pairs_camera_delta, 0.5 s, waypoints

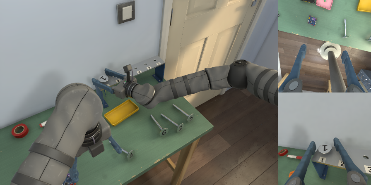R -164 -68 923, -79 -33 51, 60 -59 54, 64. L -120 195 593, -1 68 74, 80 -44 41, 124. Camera 786, 1 -68 -74

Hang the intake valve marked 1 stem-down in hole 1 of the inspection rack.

R: position x=+27 y=-16 z=-46 rotation rx=+0.3 ry=+0.1 rz=+0.0
